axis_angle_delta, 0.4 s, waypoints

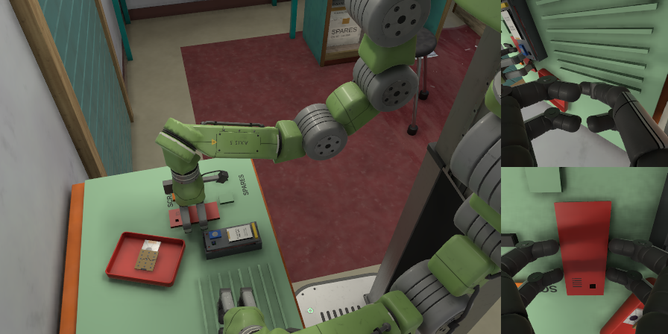R 475 -166 837, 0 -1 -100, -5 100 -1, 50, tips 19 -33 132, 18 33 132, -18 32 132, -18 -33 132. L 430 141 911, 20 -61 -77, 16 79 -59, 0, tips 0 0 147, 18 -11 108, -18 -11 109, -18 11 109. Base. Camera 434 463 1664, -11 -67 -73, -98 18 -2

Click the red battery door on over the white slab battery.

right position: 0.0 0.0 0.0; gripper: 3.0; thumb: 0.0 0.2 0.0; index: 0.0 -0.5 -0.2; middle: 0.0 -0.5 -0.2; ring: 0.0 0.3 -0.2
left position: 0.0 0.0 0.0; gripper: 0.1; thumb: 0.1 0.0 0.0; index: 0.0 0.0 0.0; middle: 0.0 0.0 0.0; ring: 0.0 0.0 0.0
base: 0.0 0.0 0.0
